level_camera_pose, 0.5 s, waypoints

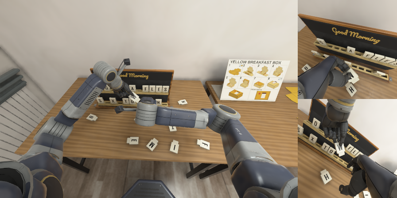R -22 464 348, -3 99 17, 6 -16 98, 38, tips 15 10 124, 15 83 125, 6 43 74, -10 40 65, -22 40 59. L -96 435 444, 58 81 -4, 52 -41 -75, 4, tips 18 -50 121, 22 -69 127, 4 -69 126, -10 -40 67, -21 -39 59. Base. Camera 1418, 0 72 69, 100 0 0
R494616337497599517506484598038t500500500i500500500m500500500r500500500l500500500 L476609361558581496552459425004t500500500i500500500m500500500r500500500l500500500 B500500500

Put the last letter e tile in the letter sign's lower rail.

R484627323527596504502496600038l501500500 L465601375519597516522511403000t500483490i500512497m500508498
